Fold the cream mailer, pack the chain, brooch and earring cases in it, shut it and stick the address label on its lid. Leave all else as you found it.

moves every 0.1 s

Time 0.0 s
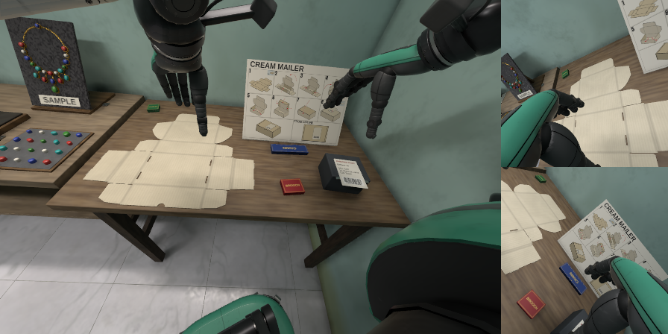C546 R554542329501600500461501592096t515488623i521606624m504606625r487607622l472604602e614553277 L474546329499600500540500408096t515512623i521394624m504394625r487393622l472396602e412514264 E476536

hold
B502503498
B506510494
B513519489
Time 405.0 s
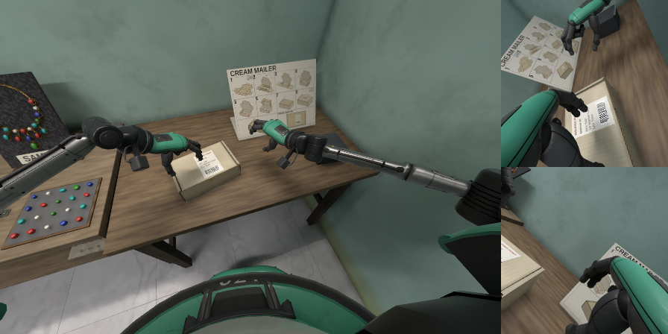C552 R508609365461582542444442559063t515508624i524585626m507586626r490540566l478539560e605562280 L446603332504600505428506431079t515500624i524406625m506406625r490460566l479461560e380562247 E493549

L455491474503490496500
L455491474503490497500
L455491474503490497500
L456491475504490496500
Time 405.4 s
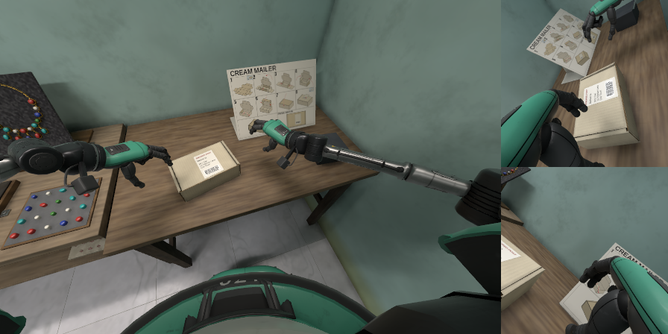C552 R508609365461582542444442559063t515508624i524585626m507586626r490540566l478539560e605562280 L427599321508599511439514422079t515500624i524406625m506406625r490460566l479461560e371539227 E493549

L458492477503491496500e502434470
L472495486502494498500e504462481
L489497495
hold
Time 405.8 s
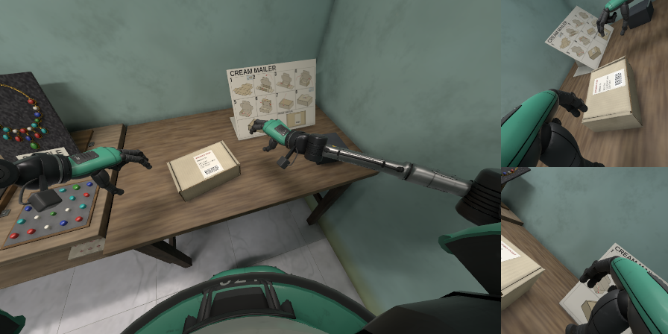C552 R508609365461582542444442559063t515508624i524585626m507586626r490540566l478539560e605562280 L417597316510598515445518418079t515500624i524406625m506406625r490460566l479461560e371521218 E493549

hold
hold
hold
R500499499
hold
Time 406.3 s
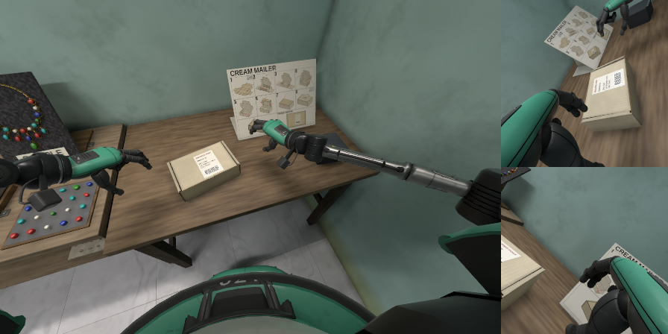C552 R508609365461582542444442559063t515508624i524585626m507586626r490540566l478539560e605562280 L417597316510598515445518418079t515500624i524406625m506406625r490460566l479461560e371521218 E493549

hold
hold
hold
hold
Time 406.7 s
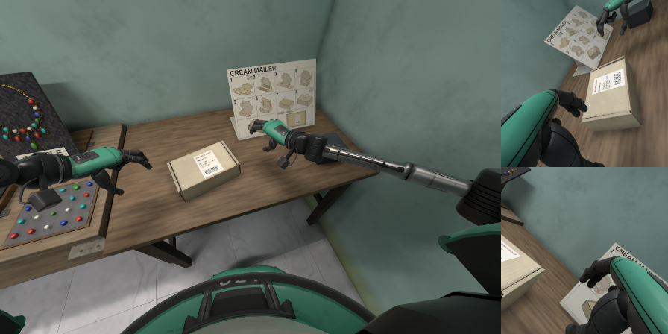C552 R508609365461582542444442559063t515508624i524585626m507586626r490540566l478539560e605562280 L417597316510598515445518418079t515500624i524406625m506406625r490460566l479461560e371521218 E493549

hold
hold
hold
hold
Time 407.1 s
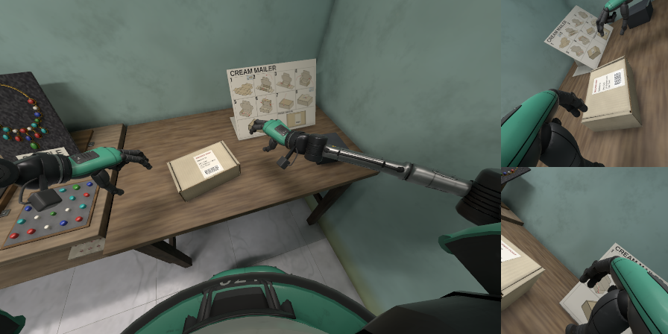C552 R508609365461582542444442559063t515508624i524585626m507586626r490540566l478539560e605562280 L417597316510598515445518418079t515500624i524406625m506406625r490460566l479461560e371521218 E493549

done
